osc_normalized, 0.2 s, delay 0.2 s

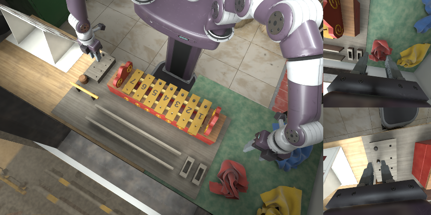R 363 -290 862, -1 0 -100, -2 100 0, 24. L 458 519 1007, 10 -1 -99, -1 100 -1, 50. Base. Camera 716 249 1675, -33 -14 -93, -50 87 5

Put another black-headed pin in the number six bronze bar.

[0.001, 0.004, -0.045, 0.000, 0.000, 0.000, 0.48, 0.000, 0.000, 0.000, 0.000, 0.000, 0.000, -0.06, 0.000, 0.000, 0.000]
